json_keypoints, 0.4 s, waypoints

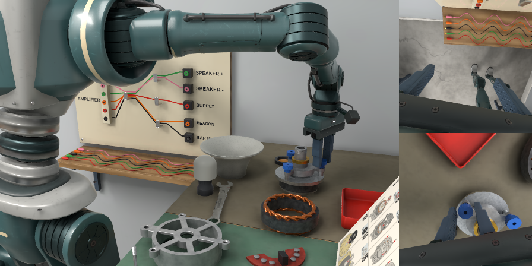R 458 -494 83, 1 -1 -100, -95 31 -1, 33. L 443 372 251, 0 0 -100, 0 -100 0, 110. Base. Camera -543 -737 481, 81 49 -31, 51 -86 -2
{"right": {"points": [456.9, -492.9, 203.1, 482.8, -501.8, 83.4, 432.9, -485.5, 82.9]}, "left": {"points": [442.6, 371.7, 371.3, 442.5, 306.7, 251.3, 442.5, 436.7, 251.3]}, "base": [0.0, 0.0, 0.000]}

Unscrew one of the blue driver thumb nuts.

{"right": {"points": [457.3, -492.7, 203.3, 474.5, -506.5, 83.4, 441.2, -480.4, 83.1]}, "left": {"points": [442.4, 371.8, 370.9, 442.4, 306.8, 250.9, 442.4, 436.8, 250.9]}}
